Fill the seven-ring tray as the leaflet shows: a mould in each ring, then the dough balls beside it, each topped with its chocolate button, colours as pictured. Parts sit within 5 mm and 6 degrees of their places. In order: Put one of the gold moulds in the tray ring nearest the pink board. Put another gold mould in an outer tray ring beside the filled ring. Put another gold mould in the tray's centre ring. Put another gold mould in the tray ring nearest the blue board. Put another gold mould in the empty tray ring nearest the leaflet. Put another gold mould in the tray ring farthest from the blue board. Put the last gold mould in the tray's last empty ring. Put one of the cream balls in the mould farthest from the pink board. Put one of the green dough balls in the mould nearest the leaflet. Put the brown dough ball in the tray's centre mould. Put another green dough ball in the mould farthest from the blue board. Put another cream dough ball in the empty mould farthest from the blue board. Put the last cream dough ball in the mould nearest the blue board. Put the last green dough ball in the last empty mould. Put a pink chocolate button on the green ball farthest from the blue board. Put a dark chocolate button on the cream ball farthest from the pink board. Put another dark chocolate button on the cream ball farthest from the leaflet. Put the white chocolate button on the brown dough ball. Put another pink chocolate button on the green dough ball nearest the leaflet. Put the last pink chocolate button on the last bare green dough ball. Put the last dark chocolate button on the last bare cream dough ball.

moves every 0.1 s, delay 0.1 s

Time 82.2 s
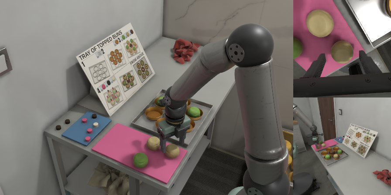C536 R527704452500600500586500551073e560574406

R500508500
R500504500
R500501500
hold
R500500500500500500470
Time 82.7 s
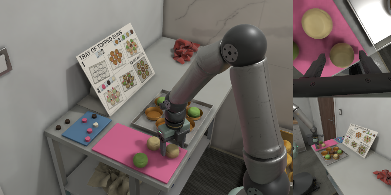C536 R527706452500600500586500551073e558575407

R500500500
hold
hold
R500499500
R501492502
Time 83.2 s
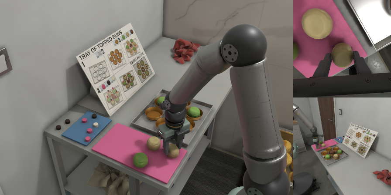C536 R527706452500600500586500551046e558575407

R502484506
R508480519
R515480534
R520486544
R521494547
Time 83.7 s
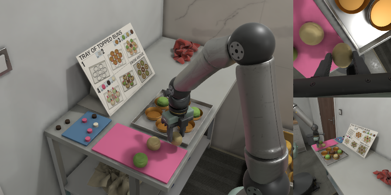C536 R533697466499600500586500551044e563574409

R522499549
R521500548
R518502541
R514504532
R509507518
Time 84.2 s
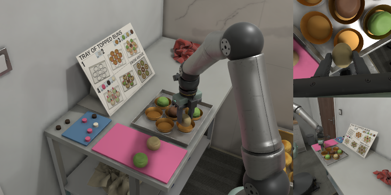C536 R543698489500600500586501551044e561580423

R504509508
R500506502
hold
hold
hold
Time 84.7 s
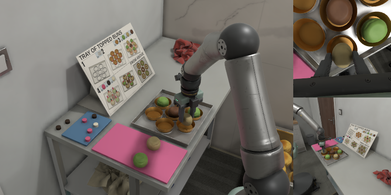C536 R544700491500600500586500551044e561582425

R500505500
R500510500
R500512500
R500511500
R500508500
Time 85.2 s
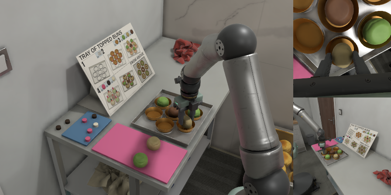C536 R544705491500600500586500551044e560584428

R500504500
R500502500
R500501500500500500529
hold
hold
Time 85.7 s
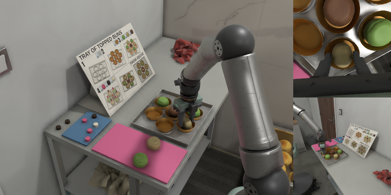C536 R544706491500600500586500551073e559584428

hold
R500499500
R499492500
R497484498
R485480487
R471482475
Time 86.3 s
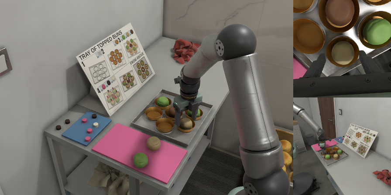C536 R541700489499600500586500551073e560581424

R462489468
R459497466
R458500465
R459500466
R465500471
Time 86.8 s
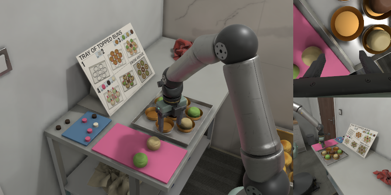C536 R521698472500600500586500551073e555578413

R471500476
R480502483
R489504491
R496503497
hold
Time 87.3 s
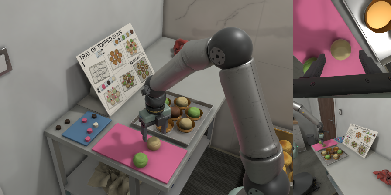C536 R510699462500600500586500551073e551578410

hold
hold
R500508500
R500516500
R500517500
